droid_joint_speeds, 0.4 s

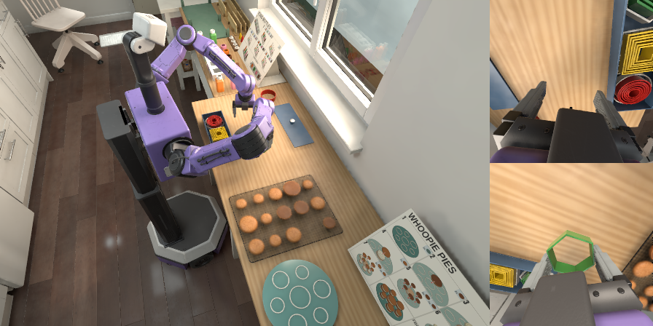R joints 138 34 43 114 -38 -75 58, 451 -152 947, 1 -1 -100, 33 -94 1, 79. L joints 125 19 57 101 -39 -83 -28, 471 58 940, 4 8 -100, -88 48 1, 94. Torso joints 703. Base. Camera -15 -883 1928, 28 53 -80, 89 -46 0

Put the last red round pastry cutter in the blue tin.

[0.21, -0.25, 0.22, 0.52, 0.03, 0.29, 0.50, 0.30, -0.28, 0.10, 0.03, -0.65, -0.18, -0.17, -0.90, 0.00, 0.000, 0.000, 0.000, 0.000]
